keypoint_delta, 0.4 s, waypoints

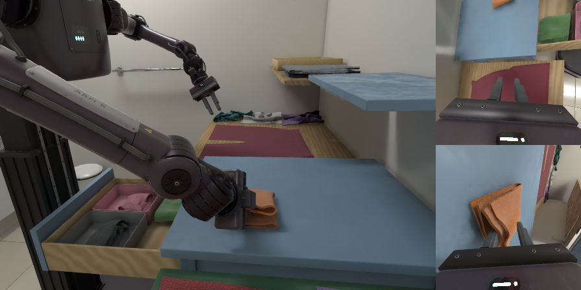R 51 324 521, 36 56 75, 8 -82 57, 37. L -21 211 1028, 39 79 -47, -86 50 12, 24. Base. Camera 510, -1 33 94, 100 4 0

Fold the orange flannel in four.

R500499500498513490501488508 L500500500 B500500500
